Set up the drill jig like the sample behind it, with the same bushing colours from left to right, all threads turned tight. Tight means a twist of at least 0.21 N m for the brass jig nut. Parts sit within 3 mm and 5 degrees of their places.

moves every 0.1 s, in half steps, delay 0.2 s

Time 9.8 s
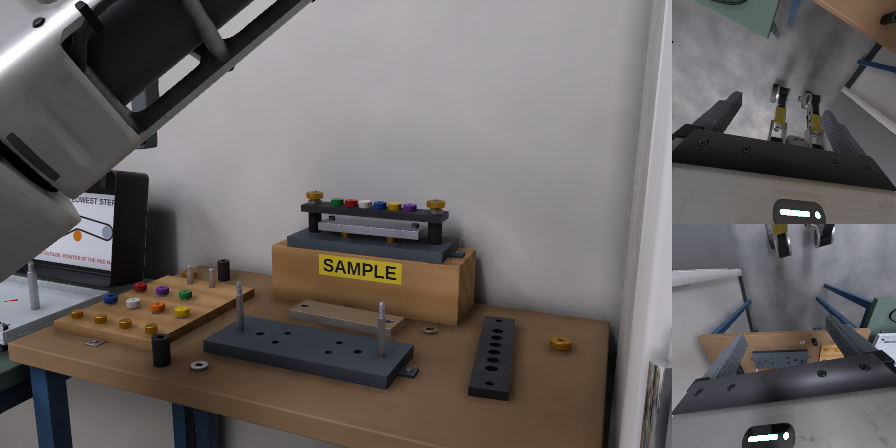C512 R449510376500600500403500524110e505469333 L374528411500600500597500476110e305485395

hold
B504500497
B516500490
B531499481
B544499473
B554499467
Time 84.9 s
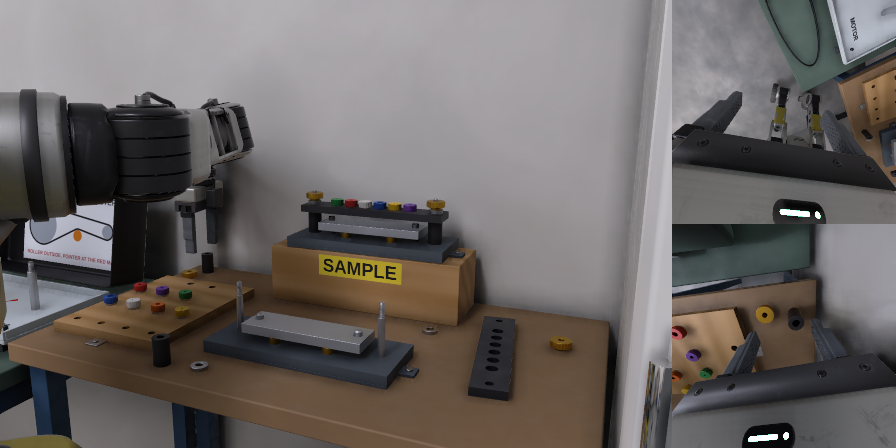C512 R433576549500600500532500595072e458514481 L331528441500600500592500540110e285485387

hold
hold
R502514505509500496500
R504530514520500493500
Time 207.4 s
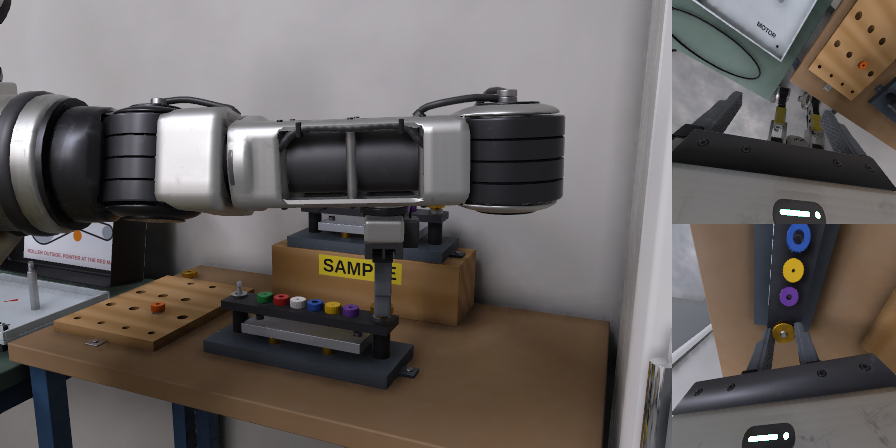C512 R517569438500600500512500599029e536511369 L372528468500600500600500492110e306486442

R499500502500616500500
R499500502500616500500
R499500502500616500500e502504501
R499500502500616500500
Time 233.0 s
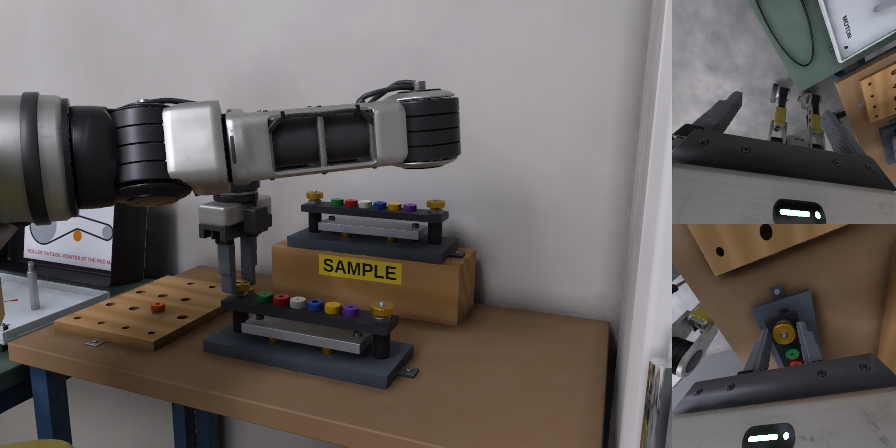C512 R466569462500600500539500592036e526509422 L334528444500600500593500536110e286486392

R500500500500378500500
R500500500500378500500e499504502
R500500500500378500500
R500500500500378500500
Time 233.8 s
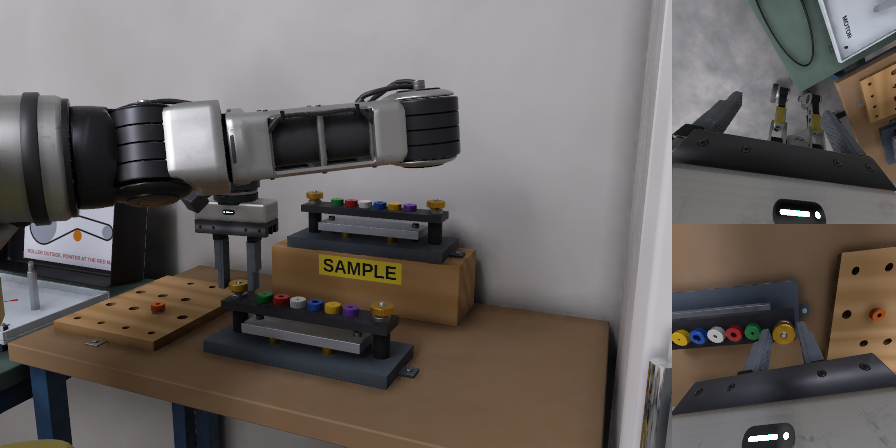C512 R466569462500600500402500518036e526508422 L334528444500600500593500536110e286486392

R499500502501412498500
R500500500500448500464
R500498500500490500500
R500500500500528500500
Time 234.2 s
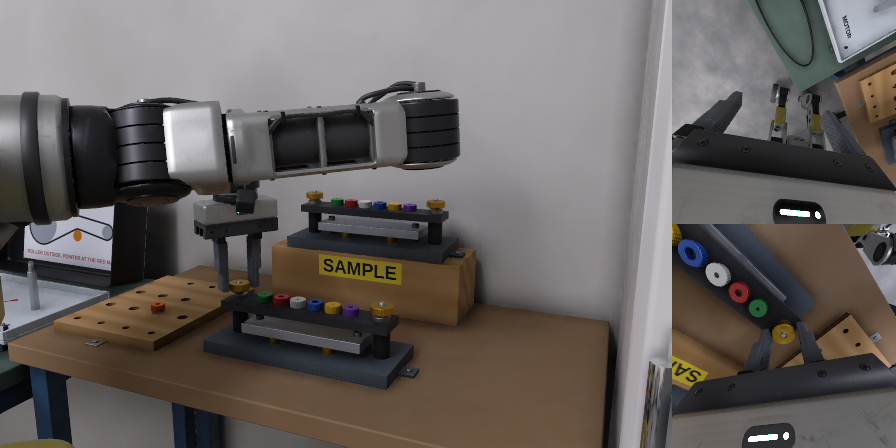C512 R466569462500600500415500447036e526509422 L334528444500600500593500536110e286486392

R501500498500570500500
R501500498500602500500
R499500497500618500500
R498500499499622502500e499504502
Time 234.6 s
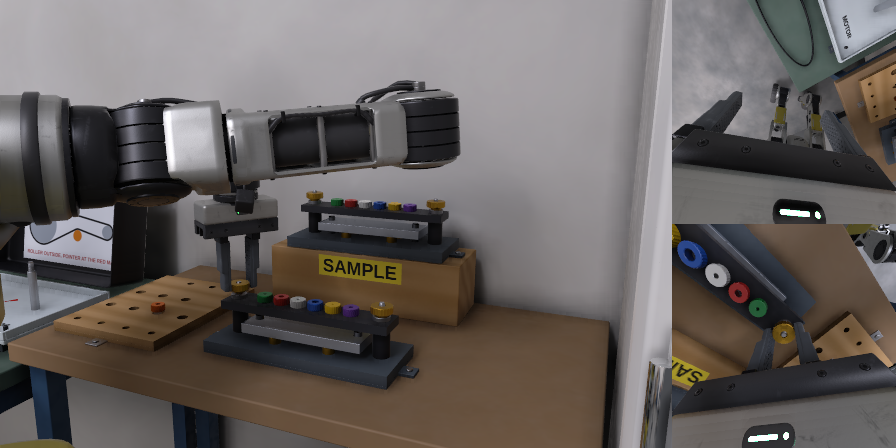C512 R466569462500600500410500457029e526509422 L334528444500600500593500536110e286486392

R498498499499622502500
R498498499500622500500
R498498499500622500500
R498498499499622502500
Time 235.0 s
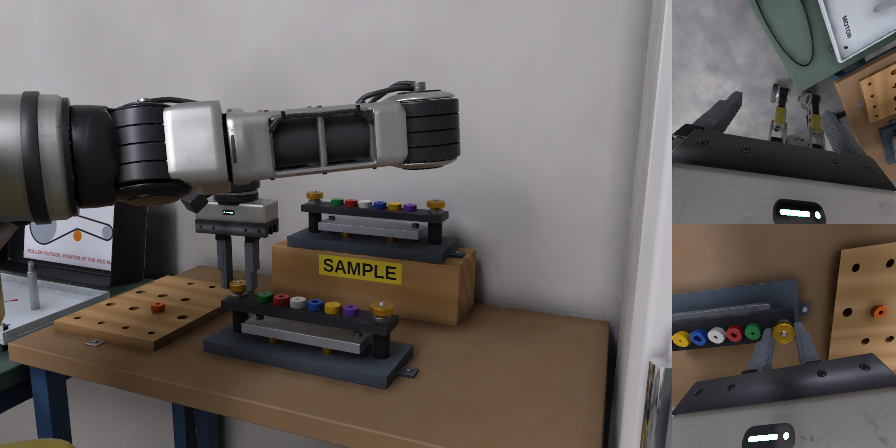C512 R466569462500600500409500541029e526509422 L334528444500600500593500536110e286486392

R498498499499622502500
R498498499500622500500e503508499
R498498499500622500500
R497498501502622501500
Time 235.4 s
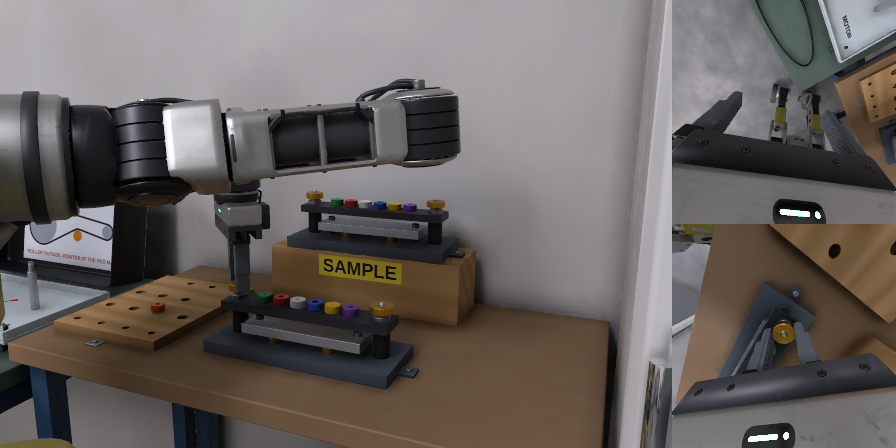C512 R466569462500600500475500597029e526508422 L334528444500600500593500536110e286486392

R497498501502622501500
R497498501500622500500
R497498501500622500500
R497498501502622501500
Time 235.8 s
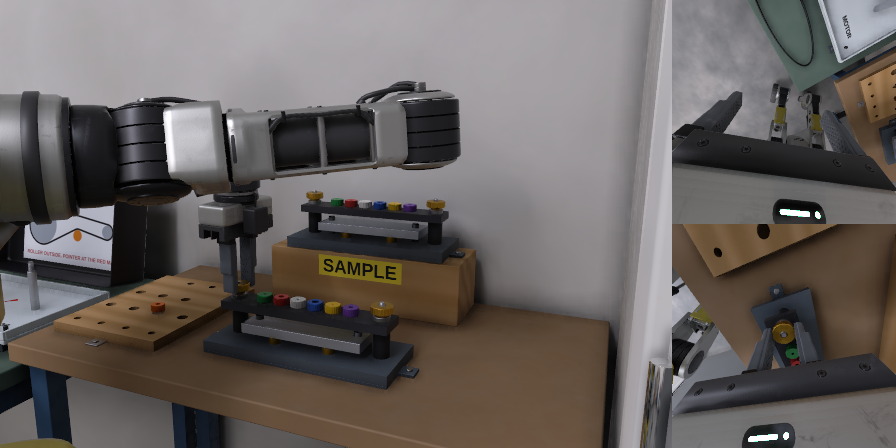C512 R466569462500600500560500580029e526509422 L334528444500600500593500536110e286486392

R499498502502622501500
R499498502500622500500
R499498502500622500500e502508501
R499498502500622500500
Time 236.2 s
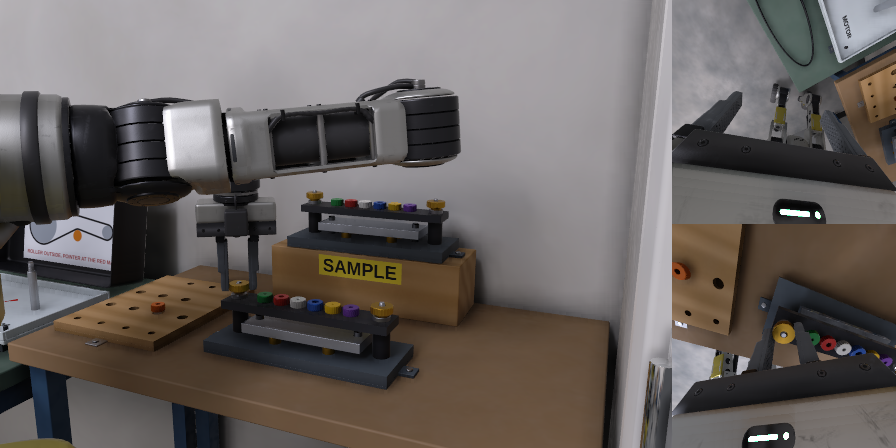C512 R466569462500600500600500504029e526508422 L334528444500600500593500536110e286486392

R499498502500622500500
R499498502500622500500
R500498500500622500500
R500498500500616500500
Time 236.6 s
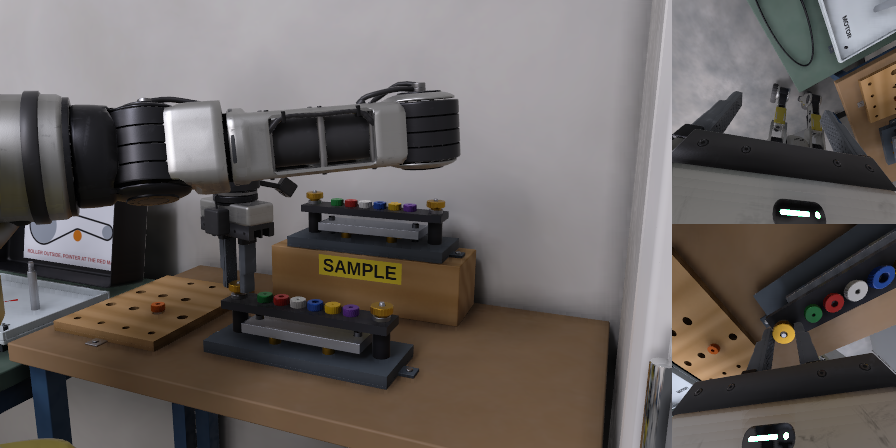C512 R466569462500600500574500433029e526509422 L334528444500600500593500536110e286486392

R500498500500588500500
R500498500500554500500
R500498500500526500500
hold
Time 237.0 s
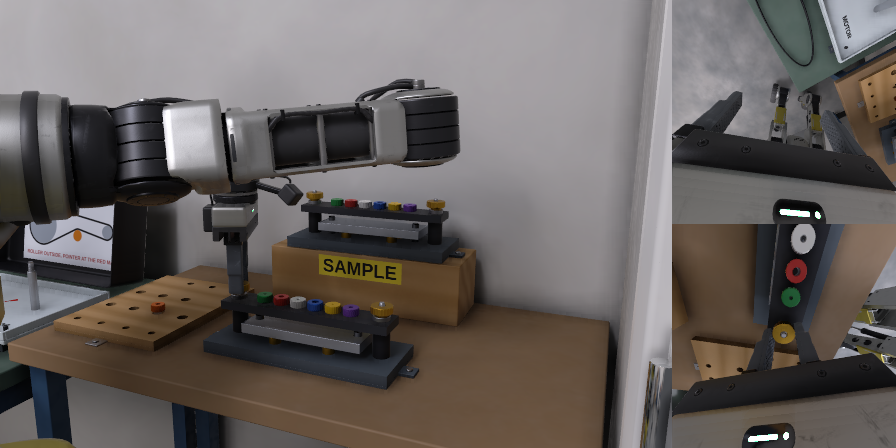C512 R466569462500600500493500400029e526508422 L334528444500600500593500536110e286486392

hold
R500498500500484500510
R500498500500464500507
R500498500500428500500
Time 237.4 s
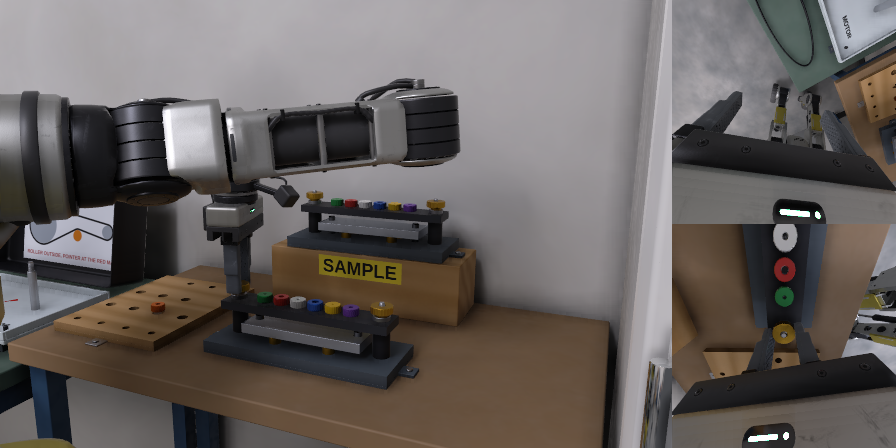C512 R466569462500600500481500402029e526508422 L334528444500600500593500536110e286486392

R501500498500396500500e501506498
R501500498500382500500
R500500500500380500500
R500500500500378500500
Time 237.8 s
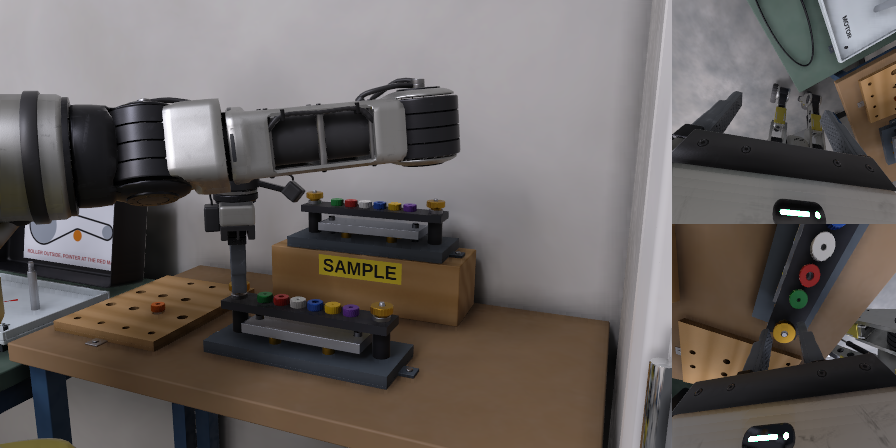C512 R466569462500600500519500402036e526508422 L334528444500600500593500536110e286486392

R500500500500378500500
R500500500500378500500
R500500500502378501500
R500500500502378501500e498506499
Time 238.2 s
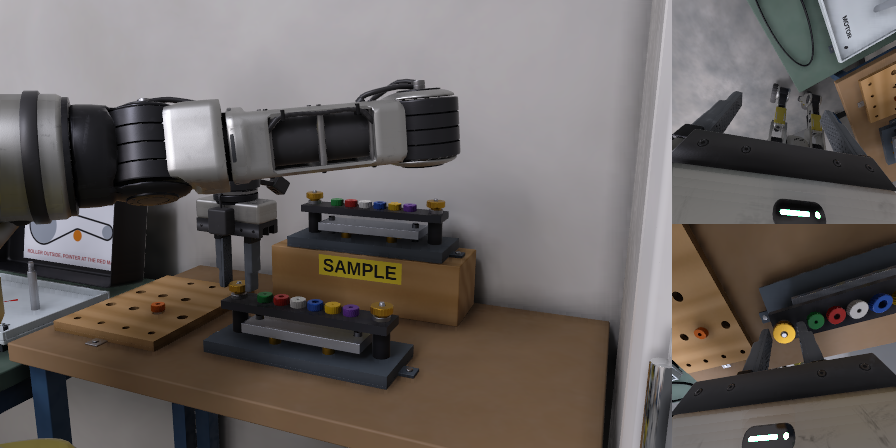C512 R466569462500600500593500463036e526508422 L334528444500600500593500536110e286486392

R500500500500378500500
R499500502500378500500
R500500500500380500500
R500500500500380500500
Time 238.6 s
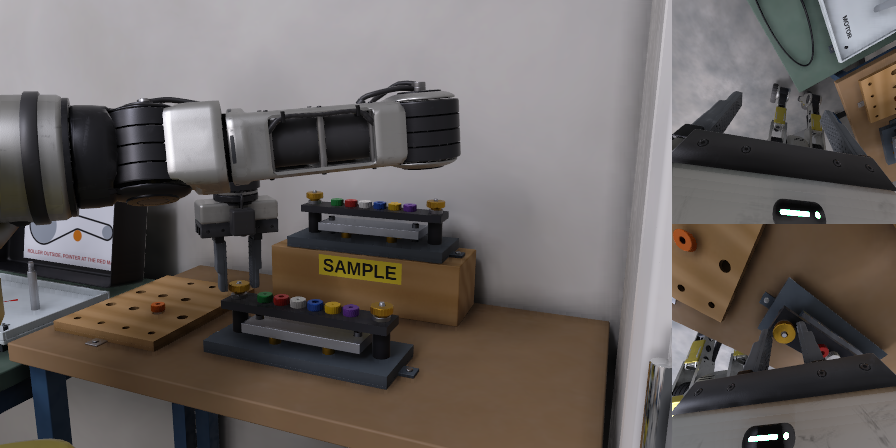C512 R466569462500600500592500539036e526509422 L334528444500600500593500536110e286486392

R500500500500378500500
R500500500500378500500
R500500500502378501500
R500500500500378500500e503508499
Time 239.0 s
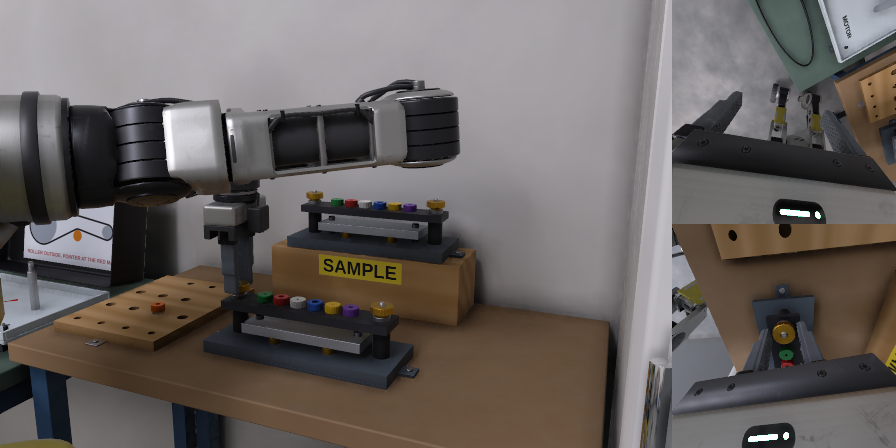C512 R466569462500600500517500599036e526508422 L334528444500600500593500536110e286486392

R500500500500378500500
R500500500500378500500
R501500498500378500500
R500500500500378500500
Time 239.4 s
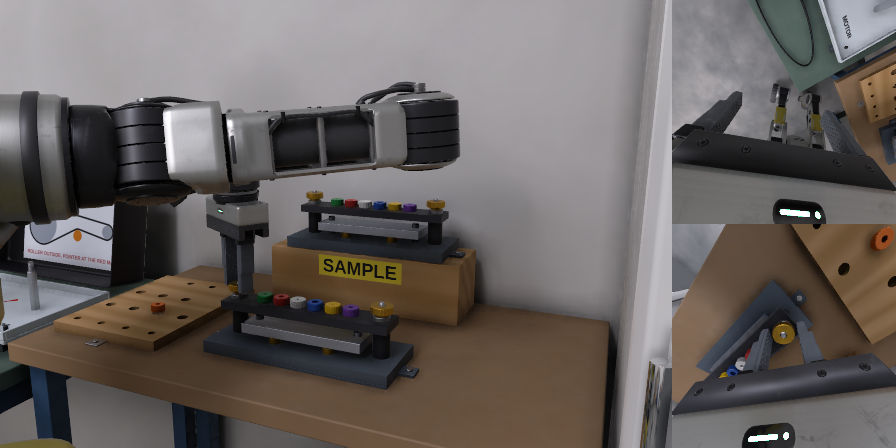C512 R466569462500600500434500575036e526509422 L334528444500600500593500536110e286486392

R500500500500380500500
R500500500500380500500
R500500500500384500500
R500500500500412500500
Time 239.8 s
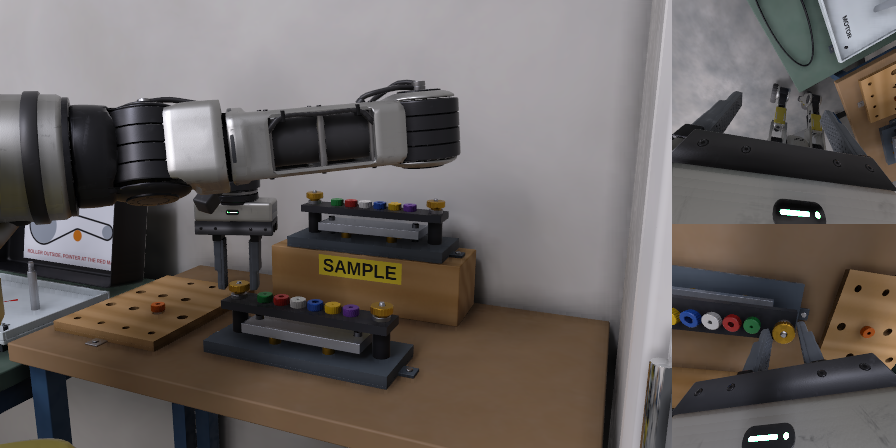C512 R466569462500600500400500507036e526509422 L334528444500600500593500536110e286486392

R500500500502448501464
R500500500502490501500e498508499
R500500500500526500500
R500500500500570500500
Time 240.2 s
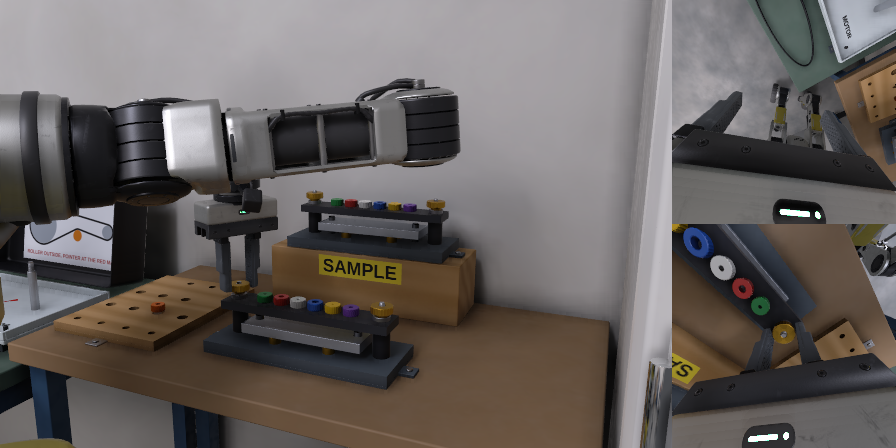C512 R466569462500600500422500437029e526508422 L334528444500600500593500536110e286486392

R500500500500604500500
R498500499500618500500
R498498499500620500500
R498498499500622500500
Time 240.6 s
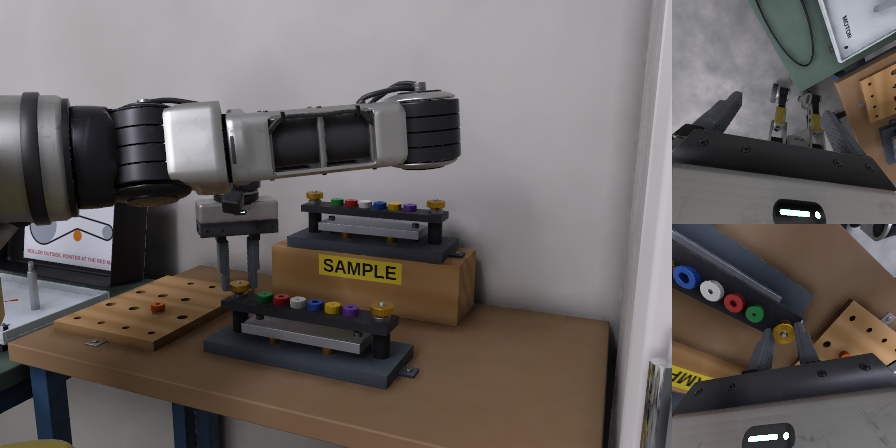C512 R466569462500600500406500466029e526509422 L334528444500600500593500536110e286486392

R498498499500622500500
R498498499499622502500
R498498499499622502500e499506502
R498498499499622502500
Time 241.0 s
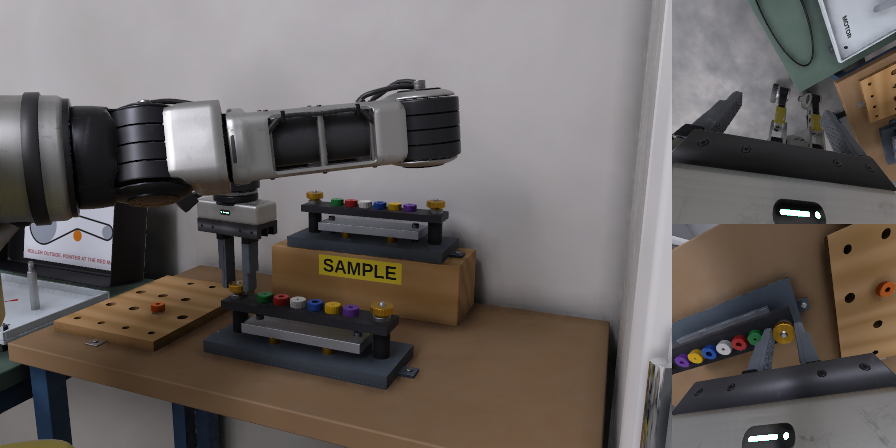C512 R466569462500600500414500552029e526508422 L334528444500600500593500536110e286486392

R498498499500622500500
R498498499500622500500
R498498499499622502500
R498498499499622502500
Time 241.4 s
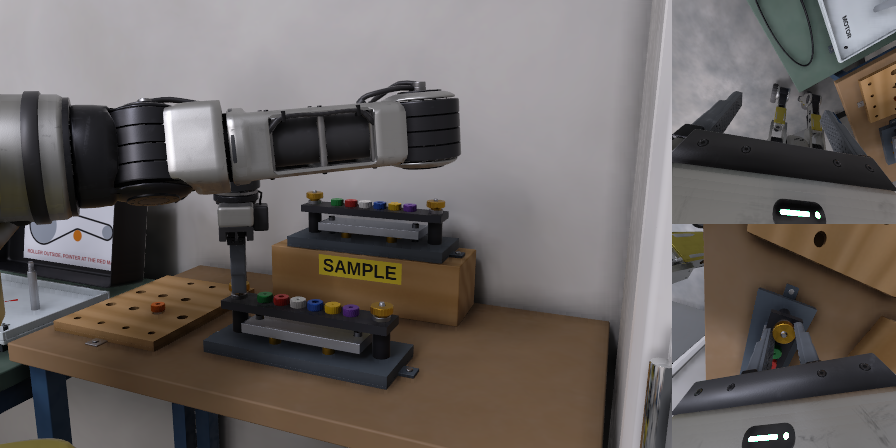C512 R466569462500600500497500600029e526509422 L334528444500600500593500536110e286486392

R498498499500622500500
R498498499500622500500e503506499
R498498499500622500500
R498498499500620500500
